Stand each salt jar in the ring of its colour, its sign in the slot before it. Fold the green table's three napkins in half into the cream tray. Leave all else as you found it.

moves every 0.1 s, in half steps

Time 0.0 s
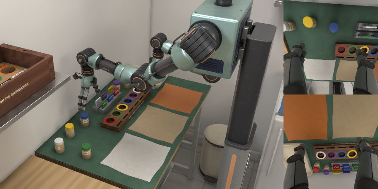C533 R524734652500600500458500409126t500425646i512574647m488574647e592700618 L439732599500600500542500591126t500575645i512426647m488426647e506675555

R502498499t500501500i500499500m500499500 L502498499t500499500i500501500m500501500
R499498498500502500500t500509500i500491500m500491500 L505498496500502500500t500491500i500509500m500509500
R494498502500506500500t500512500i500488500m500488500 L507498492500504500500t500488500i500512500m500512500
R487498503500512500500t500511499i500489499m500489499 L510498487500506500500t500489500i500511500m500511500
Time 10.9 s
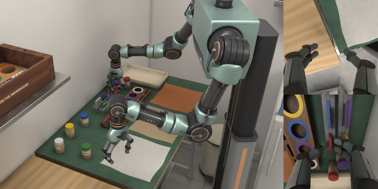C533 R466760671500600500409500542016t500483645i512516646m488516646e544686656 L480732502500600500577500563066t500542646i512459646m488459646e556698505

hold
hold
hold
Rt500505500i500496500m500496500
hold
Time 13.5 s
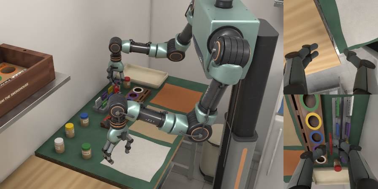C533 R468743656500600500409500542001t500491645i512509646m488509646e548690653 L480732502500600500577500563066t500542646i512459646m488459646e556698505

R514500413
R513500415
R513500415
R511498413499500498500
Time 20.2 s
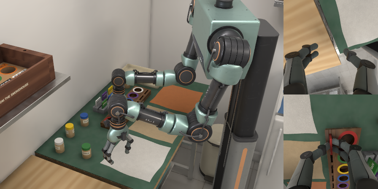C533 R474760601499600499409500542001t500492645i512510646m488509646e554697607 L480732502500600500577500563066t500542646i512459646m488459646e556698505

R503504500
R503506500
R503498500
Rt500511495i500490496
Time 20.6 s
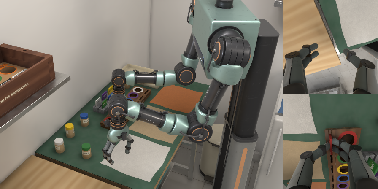C533 R474760601499600499409500542001t500492645i512510646m488509646e554697607 L480732502500600500577500563066t500542646i512459646m488459646e556698505

hold
hold
hold
hold
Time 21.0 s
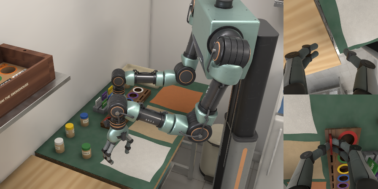C533 R474760601499600499409500542001t500491645i512509646m488509646e554697607 L480733502500600500577500563066t500542646i512459646m488459646e556698505

Rt500506497i500495498m500495498
Rt500501500i500499500m500499500
Rt500499500i500502500m500502500
Rt500498500i500503500m500503500
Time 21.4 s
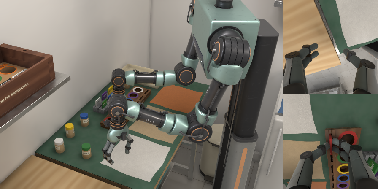C533 R474760601499600499409500542004t500490645i512511646m488511646e554697607 L480733502500600500577500563066t500542646i512459646m488459646e556698505

Rt500496500i500504500m500504500
Rt500496500i500504500m500504500
Rt500496500i500502500m500502500
Rt500497500i500502500m500502500
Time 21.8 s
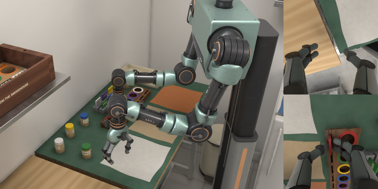C533 R474760601499600499409500542012t500486645i512515646m488515646e554697607 L480733502500600500577500563066t500542646i512459646m488459646e556698505

hold
Rt500498500
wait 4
R503494500
R503490500
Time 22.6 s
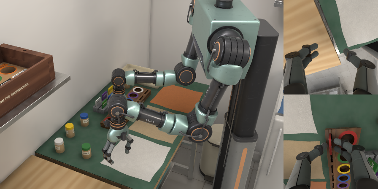C533 R474760601499600499409500542015t500483645i512516646m488516646e555697607 L480733502500600500577500563066t500542646i512459646m488459646e556698505

R502482499498500501500
R502472499
R501470502496500501500
R501476502
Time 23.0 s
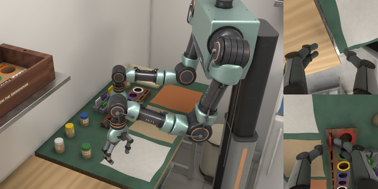C533 R474755601498600497409500542015t500483645i512516646m488516646e555697607 L480733502500600500577500563066t500542646i512459646m488459646e556698505

R502484503
hold
hold
hold
R498496507
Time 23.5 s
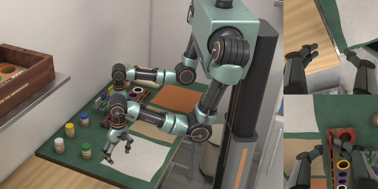C533 R474754601499600497409500542015t500483645i512516646m488516646e555697607 L480733502500600500577500563066t500542646i512459646m488459646e556698505

R491494517
R483490531
R476488541
R471486550503500500500
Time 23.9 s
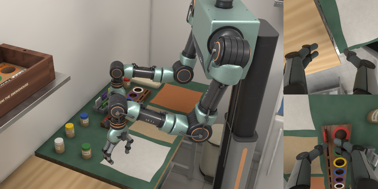C533 R472753605499600497409500542015t500483645i512516646m488516646e552697612 L480733502500600500577500563066t500542646i512459646m488459646e556698505

R467486558
R465486562
R463488564502500499500
R463490564
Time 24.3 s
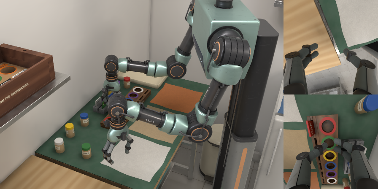C533 R465750617499600498409500542016t500483645i512516646m488516646e544695622 L480733502500600500577500563066t500542646i512459646m488459646e556698505

R466496561502500499500
R465498562503500500500
R462502562503500500500
R467510558
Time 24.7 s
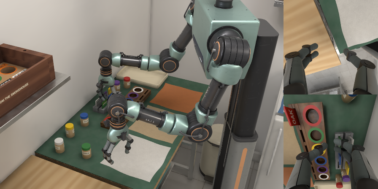C533 R456750632500600500409500542016t500483645i512516646m488516646e536691631 L480732502500600500577500563066t500542646i512459646m488459646e556698505

R470520553
R481534535
R493540513
R503538500
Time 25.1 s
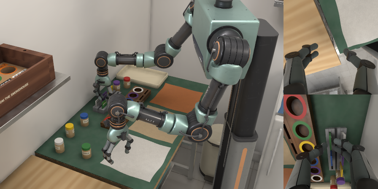C533 R452757640500600500409500542016t500483645i512516646m488516646e531688635 L480732502500600500577500563066t500542646i512459646m488459646e556698505

R503526498
R503512498
R502502499
hold
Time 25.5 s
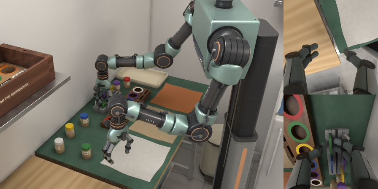C533 R452760639500600500409500542016t500483645i512516646m488516646e530688634 L480732502500600500577500563066t500542646i512459646m488459646e556698505

hold
Rt500504500i500496500m500496500
hold
Rt500504500i500496500m500496500
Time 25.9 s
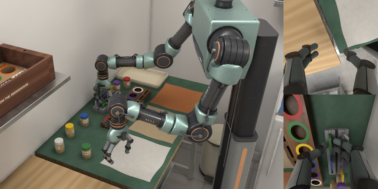C533 R452760640500600500409500542010t500486645i512513646m488513646e530688634 L480733502500600500577500563066t500542646i512459646m488459646e556698505

Rt500504500i500496500m500496500
Rt500504500i500496500m500496500
Rt500504500i500496500m500496500
Rt500499500i500495500m500496500
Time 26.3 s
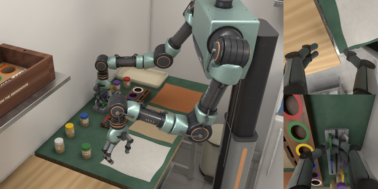C533 R452760640500600500409500542004t500489645i512510647m488510646e530688634 L480732502500600500577500563066t500542646i512459646m488459646e556698505

Rt500503498i500498499m500498499
Rt500509496i500495497m500495497
Rt500514494i500493496m500493496
Ri500492496
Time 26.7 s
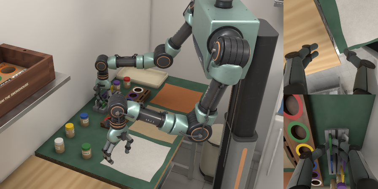C533 R452760640500600500409500542002t500490645i512509646m488509646e530688634 L480732502500600500577500563066t500542646i512459646m488459646e556698505

Rm500491497
Ri500491496
hold
hold
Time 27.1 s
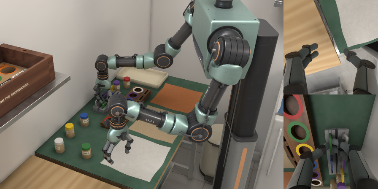C533 R452760640500600500409500542001t500491645i512509646m488509646e530688634 L480732502500600500577500563066t500542646i512459646m488459646e556698505

R502488499
R502476499
R503460500
R504446499
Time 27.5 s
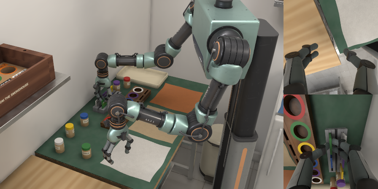C533 R452756639500600500409500542001t500491645i512509646m488509646e531688634 L480733502500600500577500563066t500542646i512459646m488459646e556698505

R512436493
R525436483
R542454470
R556476457
